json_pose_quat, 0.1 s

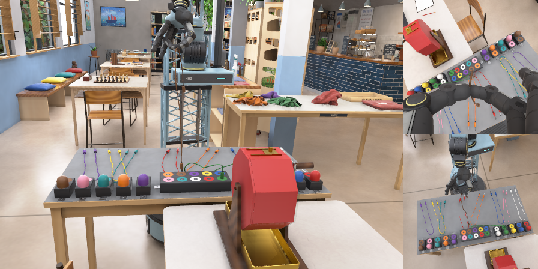R 661 -242 551, 47 -17 -87, -62 -76 -19, 0, tips 0 -12 158, 30 94 177, 0 7 161, -30 95 176. Base. Camera 1984 -549 614, -91 29 -31, 30 95 4
{"arm": {"position": [0.661, -0.242, 0.551], "rotation": [0.006, -0.902, 0.346, -0.258], "gripper": 0.000, "thumb": [0.000, -0.012, 0.158], "index": [0.030, 0.094, 0.177], "middle": [0.000, 0.007, 0.161], "ring": [-0.030, 0.095, 0.176]}, "base": [0.000, 0.000, 0.000]}

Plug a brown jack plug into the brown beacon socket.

{"arm": {"position": [0.662, -0.243, 0.598], "rotation": [0.006, -0.894, 0.343, -0.288], "thumb": [0.000, -0.005, 0.154], "middle": [0.000, -0.004, 0.154]}}
